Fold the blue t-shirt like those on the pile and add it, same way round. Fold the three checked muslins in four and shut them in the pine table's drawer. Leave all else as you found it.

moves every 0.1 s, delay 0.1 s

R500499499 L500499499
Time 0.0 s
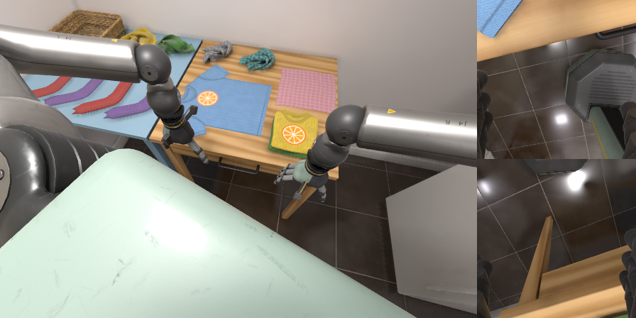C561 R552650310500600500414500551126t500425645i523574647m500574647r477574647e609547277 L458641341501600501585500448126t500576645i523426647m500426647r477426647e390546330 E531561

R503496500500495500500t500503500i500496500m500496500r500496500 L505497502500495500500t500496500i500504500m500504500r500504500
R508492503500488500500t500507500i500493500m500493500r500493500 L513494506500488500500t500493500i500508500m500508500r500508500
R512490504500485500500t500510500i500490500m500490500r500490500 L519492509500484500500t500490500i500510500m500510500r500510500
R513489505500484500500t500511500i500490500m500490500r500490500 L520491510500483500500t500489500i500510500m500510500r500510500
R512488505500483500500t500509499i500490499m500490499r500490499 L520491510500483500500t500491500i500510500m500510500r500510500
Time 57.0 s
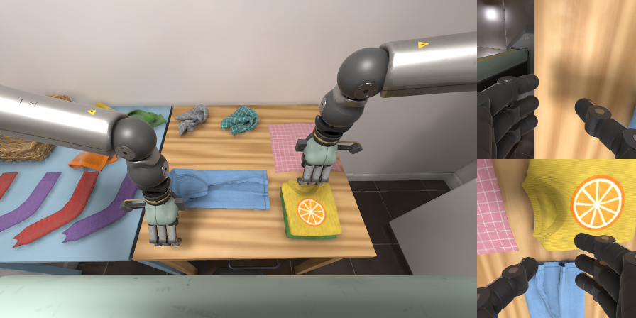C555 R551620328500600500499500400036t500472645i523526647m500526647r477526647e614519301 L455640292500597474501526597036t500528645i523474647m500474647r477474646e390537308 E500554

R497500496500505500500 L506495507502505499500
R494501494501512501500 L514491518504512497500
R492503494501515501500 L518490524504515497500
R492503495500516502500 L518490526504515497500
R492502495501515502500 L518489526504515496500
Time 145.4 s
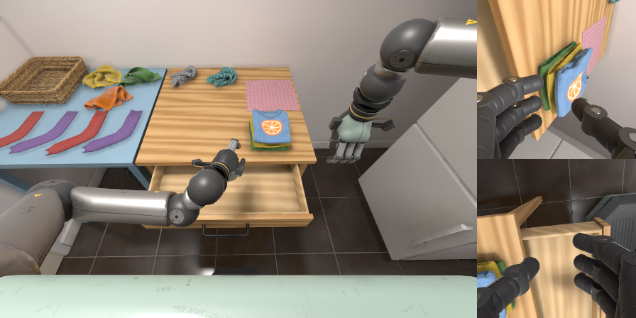C555 R575615343500600500499500400034t500474645i523525647m500525646r477525647e624523292 L502625351529551581511414550029t500524645i523478646m500478647r477479647e401600297 E500554

L555492521511517493500e515477525
L553500518506520495500e516472526
L547509515500521497500e516467526
L537518514495520500500e517463525
L525524516490517504500e519460524
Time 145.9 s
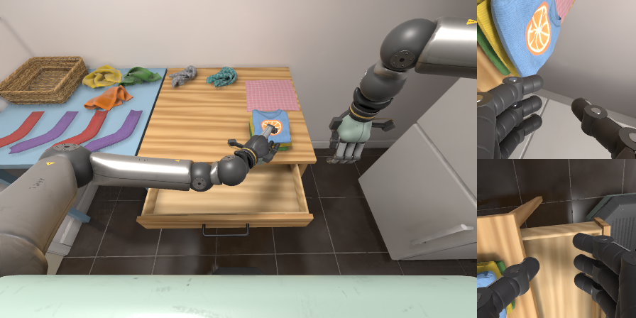C555 R575615342500600500499500400034t500474645i523525647m500525646r477525647e624523292 L530622363555533576513406531029t500524645i523478646m500478647r477479647e410586312 E500554

L511528517485514508500e520457522
L501526513481511511500e519457518
L492521508479508514500e522458515
L482517505478504516500e522460512
L471512506477499518500e522461509
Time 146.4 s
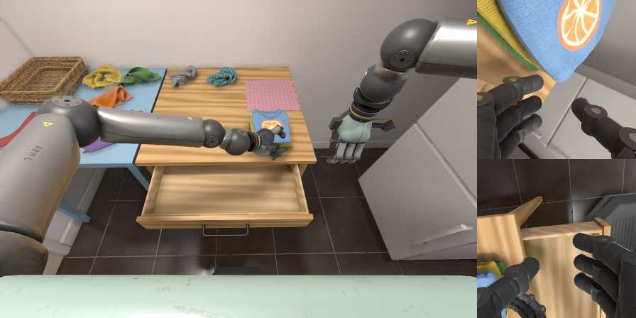C555 R575615342500600500499500400034t500474645i523525647m500525646r477525647e624523292 L539636370567556548534419547029t500524645i523478646m500478647r477478647e421564322 E500554

L462505507477493519500e522462507
L457496507478488519500e522464504
L455488506480485518500e522466502
L456481504482482517500e521467500
L458477501484480516500e521472499
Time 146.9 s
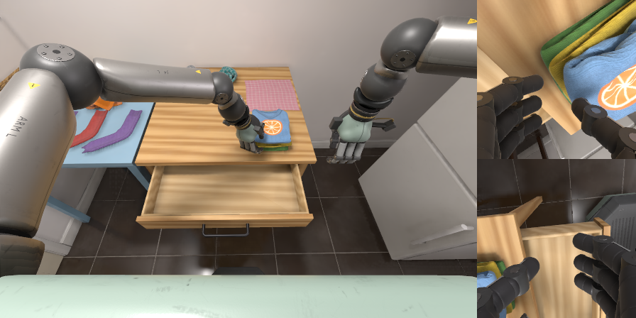C555 R575615342500600500499500400034t500474645i523525647m500525646r477525647e624523292 L520639374540589522546459579029t500524645i523478646m500478647r477478647e431543325 E500554

L462473500487480514500e519475498
L468473498489480512500e517478497
L474474496491482511500e517483497
L478476496493484509500e514486497
L484480495495487506500e511487497
